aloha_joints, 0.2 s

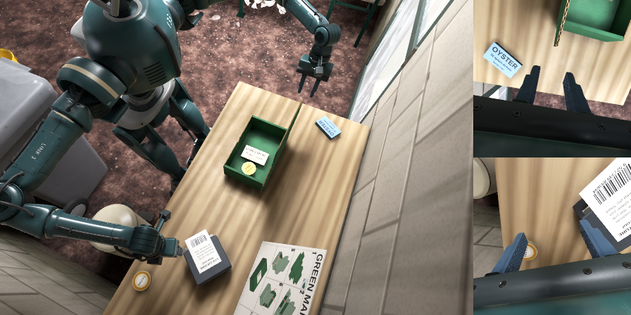R joints 72 91 -92 107 85 -70 -96, 343 -475 906, 2 1 -100, 92 38 2, 79. L joints 88 44 -90 80 101 -80 -56, 541 221 1006, 0 -26 -97, -100 1 0, 36. Torso joints 444. Base. Camera 586 -478 1783, -19 40 -90, 91 42 0
[1.541, 0.776, -1.564, 1.392, 1.770, -1.404, -0.983, 0.33, 1.256, 1.590, -1.604, 1.865, 1.476, -1.216, -1.673, 0.72, 0.444, 0.000, 0.000, 0.000]

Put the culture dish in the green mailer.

[1.541, 0.775, -1.565, 1.393, 1.769, -1.404, -0.982, 0.33, 1.199, 1.657, -1.631, 1.739, 1.538, -1.122, -1.939, 0.72, 0.444, 0.000, 0.000, 0.000]
